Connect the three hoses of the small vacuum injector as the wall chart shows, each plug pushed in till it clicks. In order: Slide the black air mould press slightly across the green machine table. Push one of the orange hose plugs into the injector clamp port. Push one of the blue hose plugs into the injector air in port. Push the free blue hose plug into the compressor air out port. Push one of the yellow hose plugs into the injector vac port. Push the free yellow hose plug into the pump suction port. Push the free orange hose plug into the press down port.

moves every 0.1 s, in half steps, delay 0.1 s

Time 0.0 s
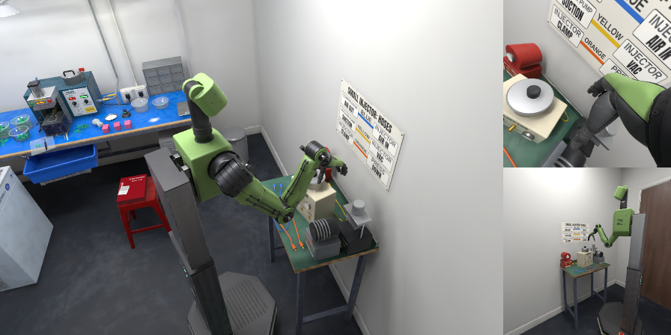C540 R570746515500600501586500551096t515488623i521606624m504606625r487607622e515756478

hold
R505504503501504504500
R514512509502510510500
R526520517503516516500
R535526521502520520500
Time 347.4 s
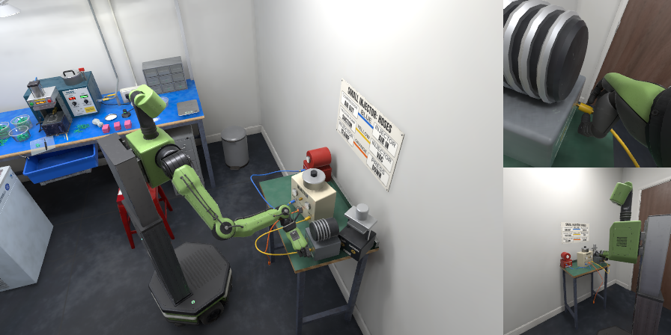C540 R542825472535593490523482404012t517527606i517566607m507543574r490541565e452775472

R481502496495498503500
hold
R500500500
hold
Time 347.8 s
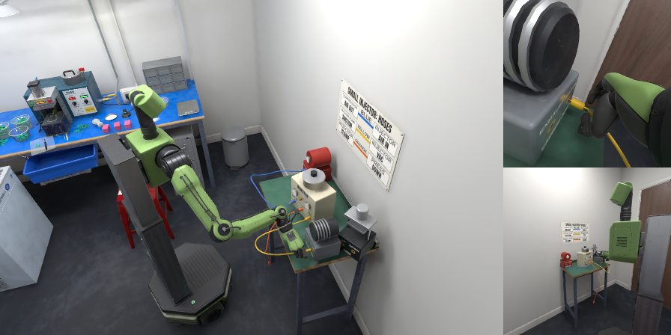C540 R538826471533594488525479405012t517527606i517566607m507543574r490541566e450774469

hold
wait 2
R502504500
R503506497t500504500i500496500
R502504498500500500500t500505500
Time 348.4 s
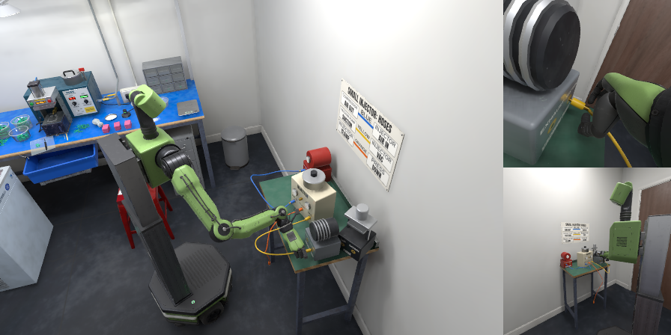C540 R539826471533594488525479405012t517527606i517566607m507543574r490541566e450774470

Ri500495500
Ri500495500
Rt500502500i500495500
Rt500502500i500495500
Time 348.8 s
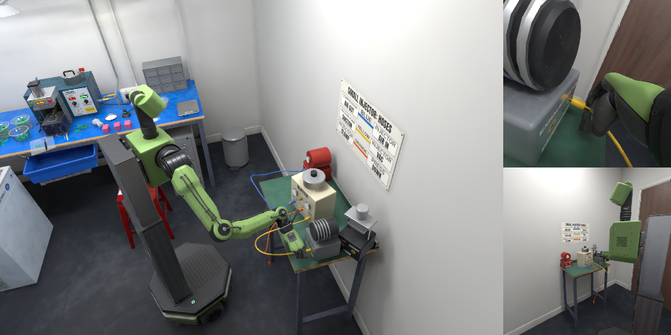C540 R539826471533594488525480405004t517532606i518559608m507543574r490541566e450774470

Rt500503500i500495500
Rt501504500i501495500
Ri501495500
Rt500504500i500500499
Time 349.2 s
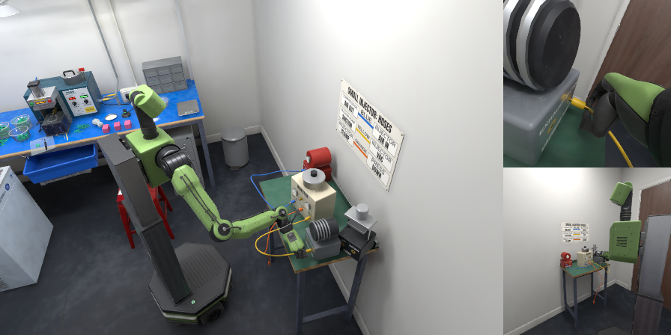C540 R539826471533594488525480405000t517534607i519555609m507543574r490541566e450774470

Rt500500499i500498499
Rt502510494i502490494m500500499r500500499
Rt503518488i504481487m500500497r500500497
Rt504524483i505478482
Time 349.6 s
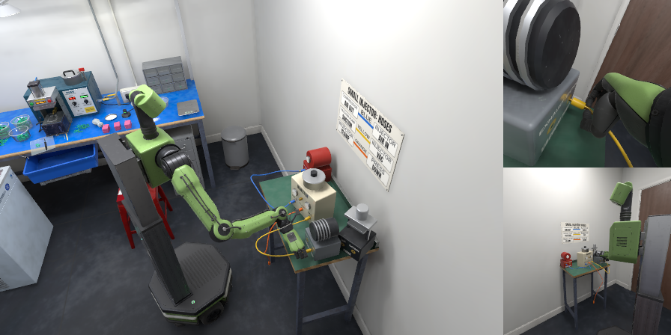C540 R539827471533594488525479405000t517535606i521554608m507544573r490541565e450774470

Rt504523484m500500497r500500497
R500500502500500500500t504522486i504479485m500500497r500500497
Rm500500497
R503498503m500500497r500501497
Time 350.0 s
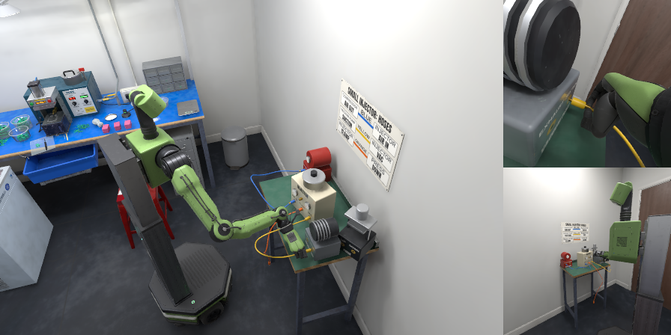C540 R539827471533594488524480405000t517537605i519553606m507544569r490541561e450774470

R505494505m500500497
R508492509t504522486m500500497r500501497
R512490510m500500497
R510492508r500501498
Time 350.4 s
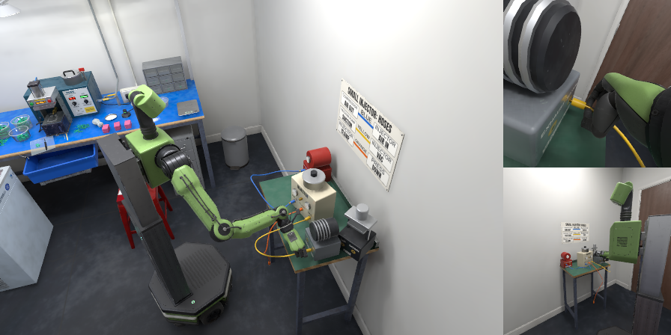C540 R539826471533594489524480405000t517537605i519553607m507544565r490542558e450774470

Rm500501498
Ri505478484r500501499
R509496506
R509496506500498500500
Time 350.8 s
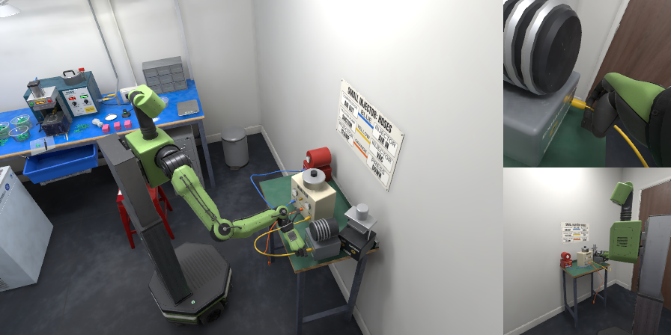C540 R539825471533594489524480405000t516537605i519553607m507545563r490543556e451774471

hold
hold
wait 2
R507502503
R506506501
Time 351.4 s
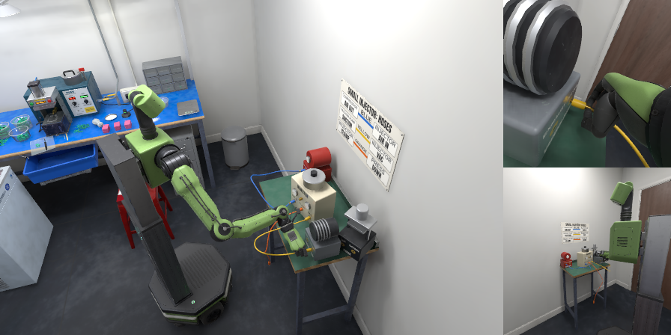C540 R539825471533594489524480405000t516537605i519553607m507545563r490543556e451774471

R506506501500500500500
hold
R509496506
R514492507500498500500
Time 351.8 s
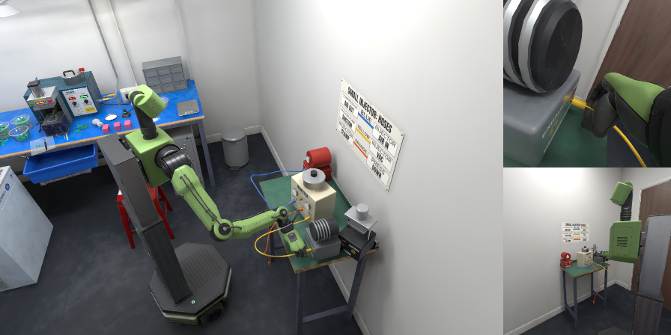C540 R540827471533594489524480405000t516537605i519553607m507545563r490543556e450775471

R518494506
R518496506
hold
R514496509t505522485i505479485
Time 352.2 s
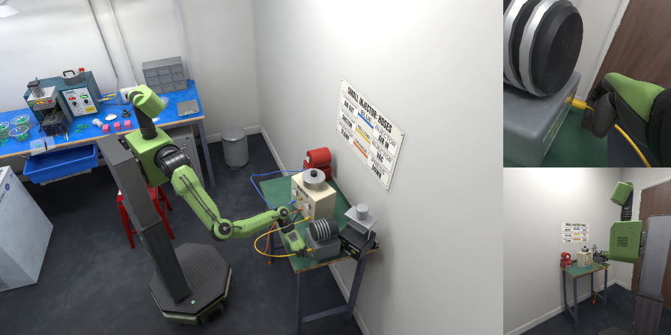C540 R540826471533594489524481405000t516537605i519553607m507545563r490543556e451775471

R513496512500498500500
hold
R514498509
R513500505500500500500
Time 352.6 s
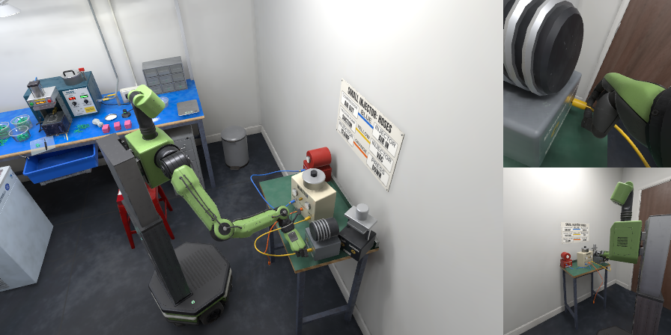C540 R540826471533594490524481405000t516537605i519553606m507545563r490543556e451775471

R509498504
hold
hold
hold
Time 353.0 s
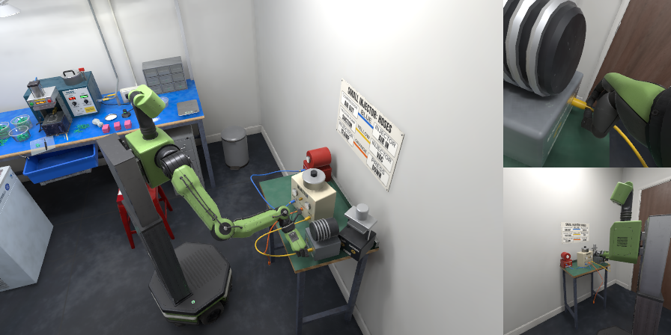C540 R541826472533594490524481405000t516537605i519553606m507545563r490543556e451775472

hold
hold
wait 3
R503494505
R499494504498498500500
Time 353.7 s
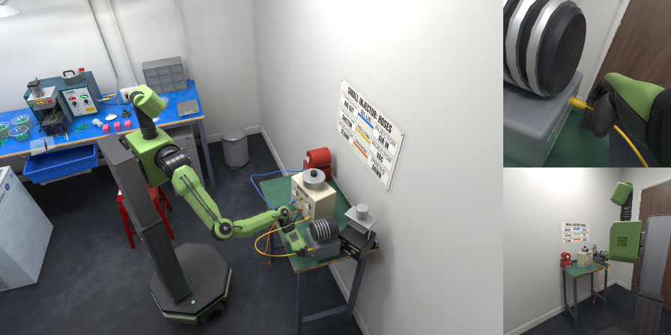C540 R541826471533594490524481405000t516537605i519553606m507545563r490543556e451775472

R497494503
R495496503
hold
hold
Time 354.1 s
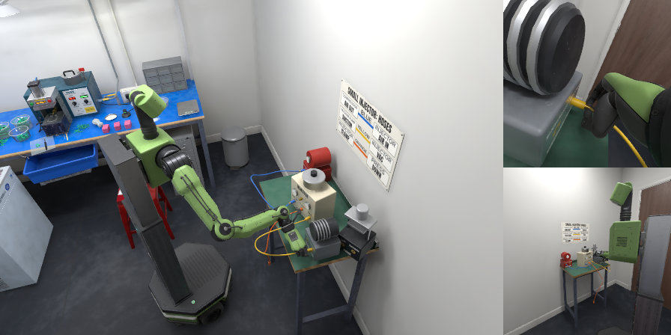C540 R540826472533594489524480405000t516537606i519553607m507545563r490543556e451774471

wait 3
R498496502
hold
Rt503516491i503486491m500500502r500499502
R498498502t502502498i500502498m499499507r500499505
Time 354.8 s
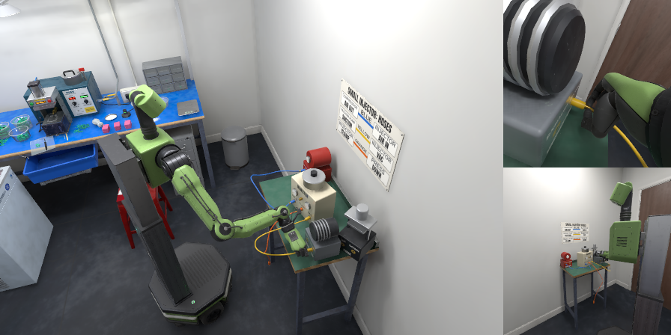C540 R540826472533594489524480405000t516537606i519553607m507545563r490543556e451774471

Rt501492502i498513501r501496507
Rt501490502i498514501m500499508r500498507
Rt500489502i498513501m500500505r500499505
R500500500500500500500t500495499i499504500m500500503
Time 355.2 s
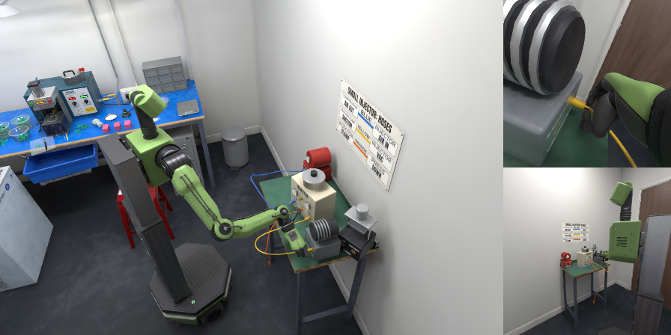C540 R540826472533594489525480405008t517530607i518564607m506543570r490540563e451775471

Rt500499499m500500502
R498496500t500501499m500500501r500500501
R497484503498500498500i500499500
R495472503496500499500
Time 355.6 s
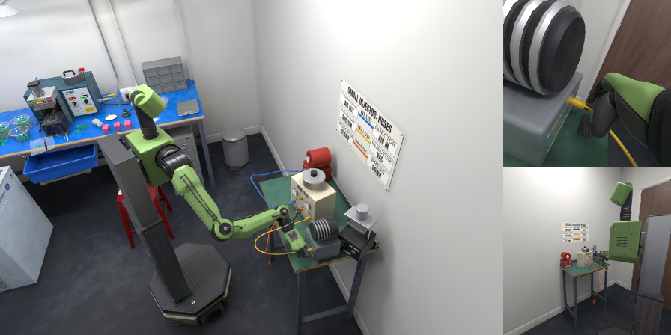C540 R540825472533594489525480405015t517526607i517568607m506543574r490540566e451774471

R493466506494500499500
R493468506494500499500
R497480505
hold
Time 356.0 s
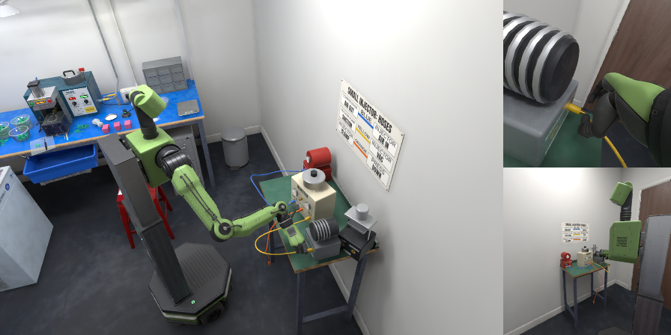C540 R539819473534593485525476406015t517526606i517568607m506543574r490540566e451772469

hold
R500500500
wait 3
R489492515495488505500
R476484532488476511500
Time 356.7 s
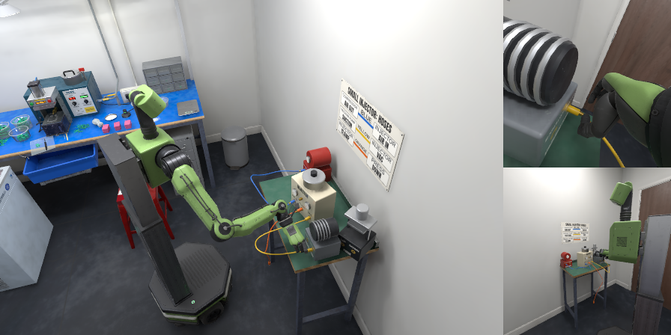C540 R539818473534593485524476406015t517526606i517568607m506543574r490540566e451772469

R462480545485466515500
R454480555481458518500
R451482559482454520500
R452486561482452520500
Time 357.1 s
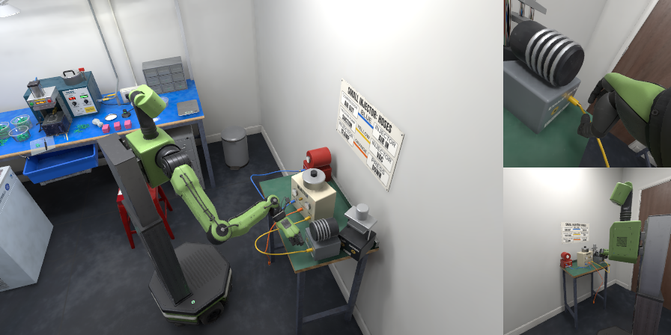C540 R531814481528594482548470418014t517526606i517568607m506543574r490540566e448770464

R447494560484452520500
R443498557484452520500
R443502557484452520500
R445504557486452519500
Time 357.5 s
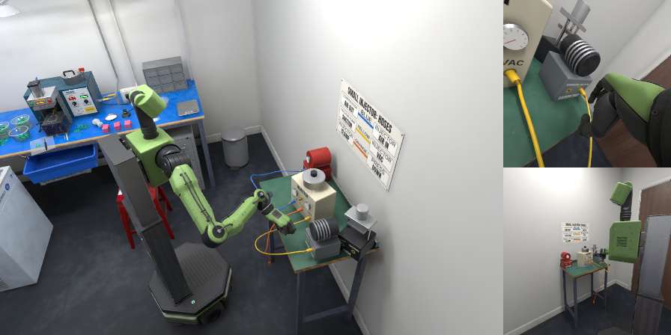C540 R520812493521595479578470445014t517526606i517568607m506543574r490540566e444767459

R446508554487452517500
R448510552487450517500
R447516550487450517500
R447520550489450517500
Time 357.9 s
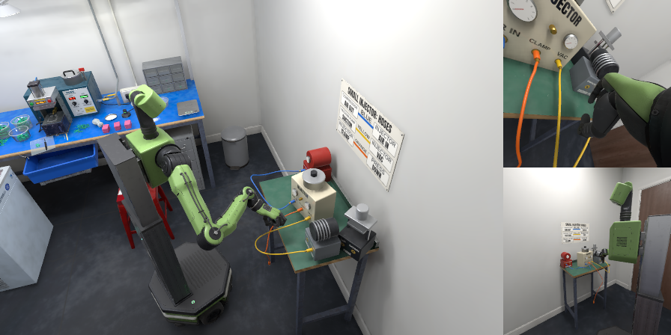C540 R506813505517595475596479485014t517526606i517568607m506543574r490540566e439766455

R450526545489450515500
R453532541488448513500
R458536542490448510500
R460538543491448508500
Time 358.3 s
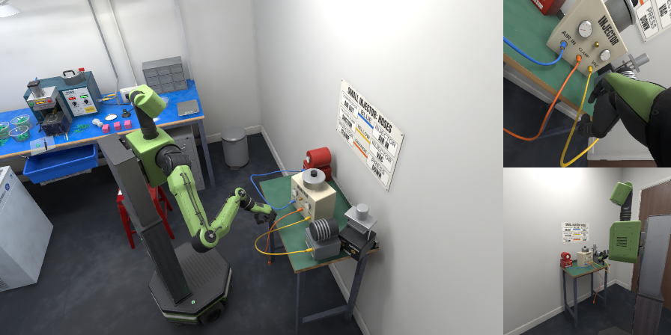C540 R497818513517595472598488518014t517526606i517568607m506543574r490540566e434768454

R466544540493446506500
R471554535492446502500
R476560532493446497500
R478562531494446493500
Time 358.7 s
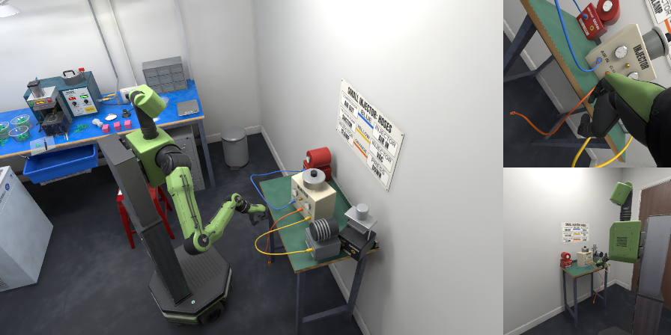C540 R491827522524593474583494555014t517526606i517568607m506543574r490540566e425774455

R483564528495448487500
R487568525496450480500
R486570521495452475500
R486570519496454470500
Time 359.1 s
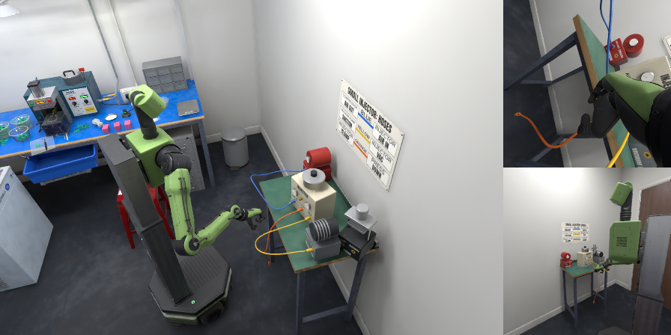C540 R488840529542589482555490583014t517526606i517568607m506543574r490540566e413781459

R485570515495460464500
R480568512494464460500
R478566511493468457500
R475562509492472453500
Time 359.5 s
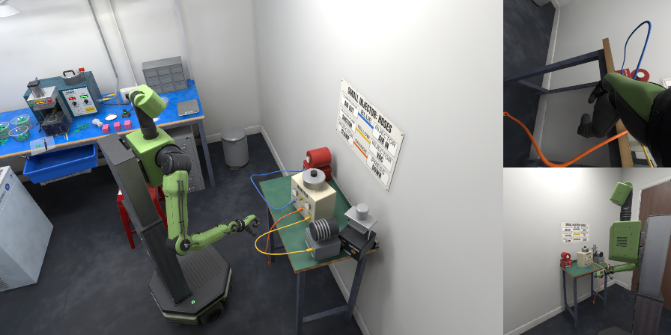C540 R485855533566575495525485596014t517526606i517568607m506543574r490540566e401789467

R473556510490478451500
R473552508486484452500
R475540507488488462500
R481524506490494473500
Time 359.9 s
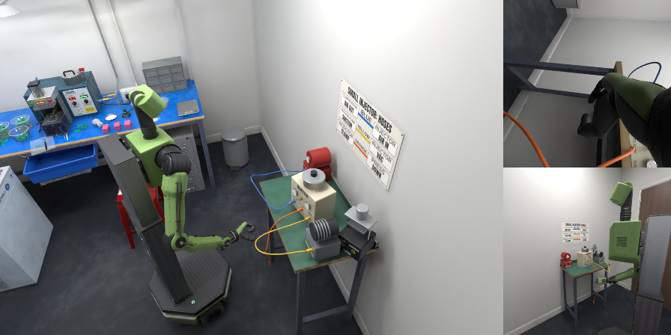C540 R481867535588547503503488599014t517526606i517568607m506543574r490540566e394796479

R490510502495496487500
hold
R500500500500500500500
hold
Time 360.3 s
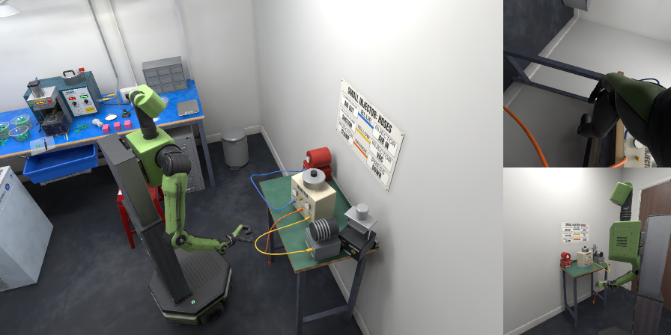C540 R478869536593536504499492600014t517526606i517568607m506543574r490540566e393798484

hold
R500504500
R500512500e500512498
R500522500e497524497
R500530500e499532496
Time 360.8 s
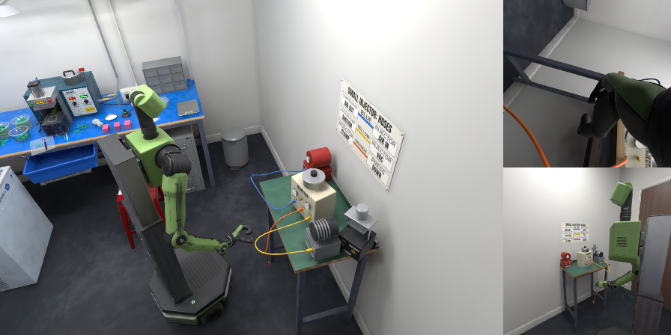C540 R478871536593536504499492600014t517526606i517568607m506543574r490540566e393799484

R500536500e500536500
R500544500e501542504
R500552502e504546507
R500552502e502548508
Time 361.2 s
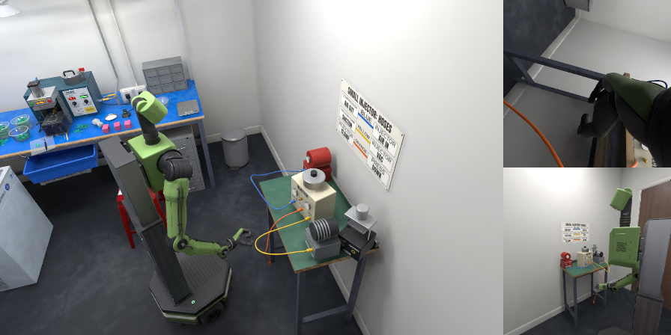C540 R478879535593536504499492600014t517526606i517568607m506543574r490540566e393807484

R500548502e501546504
R500546500e500546502
R500544500e500544500
R500544500e500544500
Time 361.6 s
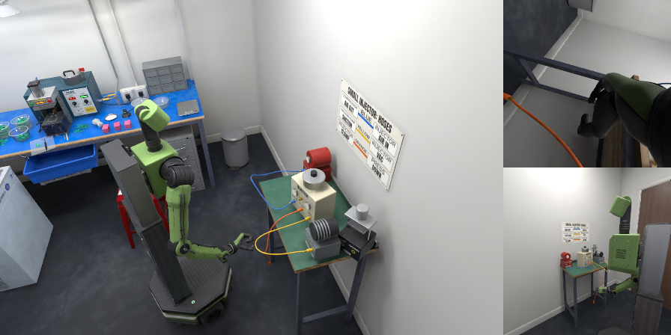C540 R478889536593536504499492600014t517526606i517568607m506543574r490540566e393817485

R500548500e500544502
R500548500e500546502
R500546500e500546502
R500546500e500544500
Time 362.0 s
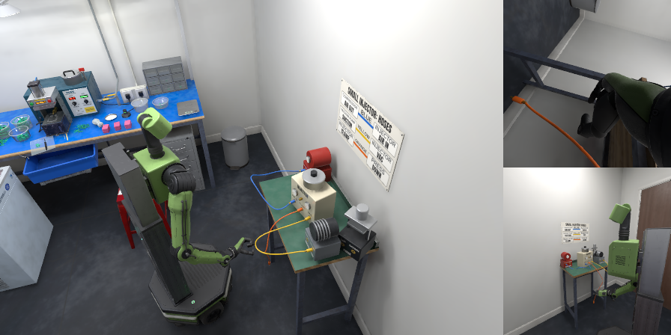C540 R478900536593536504499492600014t517526606i517568607m506543574r490540566e394827485

R500546500e500544502
R500542500e500544500
R500542500e500542500
R500544500e500544502
